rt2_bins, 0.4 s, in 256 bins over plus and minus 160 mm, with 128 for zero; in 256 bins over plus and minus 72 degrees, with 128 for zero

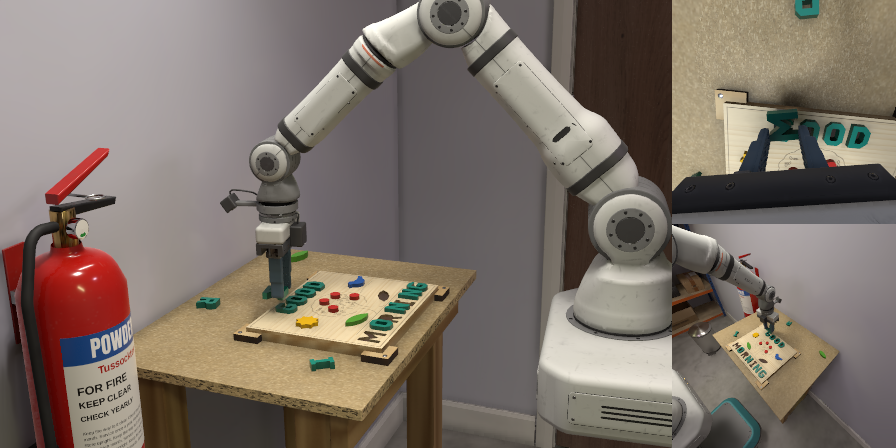R 616 18 64, 0 0 -100, 9 -100 0, 35. Base. Camera 92 1282 579, 30 -91 -29, -95 -31 -3

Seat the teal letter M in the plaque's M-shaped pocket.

0 82 149 129 129 127 71 252 128 128 128
